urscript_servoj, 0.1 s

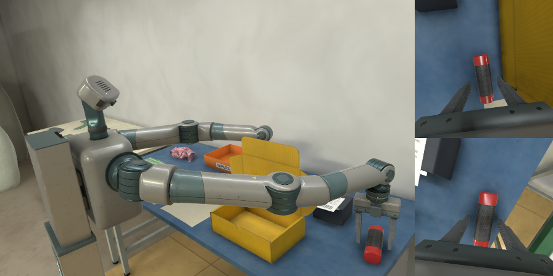R joints 79 50 -74 37 -100 89 -37, 691 -659 32, 0 0 -100, 40 -92 0, 81. L joints 88 -15 -91 43 97 -91 -24, 646 -177 66, -16 -2 -99, -98 -14 16, 77. Torso joints 620. Base. Camera -232 -1106 751, 53 79 -31, 80 -58 -11
servoj([1.3846, 0.8705, -1.2976, 0.6475, -1.7435, 1.5492, -0.6508]) # right
rq_move(93) # right
servoj([1.5328, -0.2549, -1.5964, 0.7586, 1.7008, -1.5944, -0.4167]) # left
rq_move(101) # left
set_torso([0.620])
set_base([0.000, 0.000, 0.0000])

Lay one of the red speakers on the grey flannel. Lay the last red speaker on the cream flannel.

servoj([1.3724, 0.8681, -1.2970, 0.6424, -1.7420, 1.5362, -0.6534]) # right
servoj([1.4799, -0.2496, -1.6109, 0.7798, 1.6653, -1.5517, -0.4021]) # left
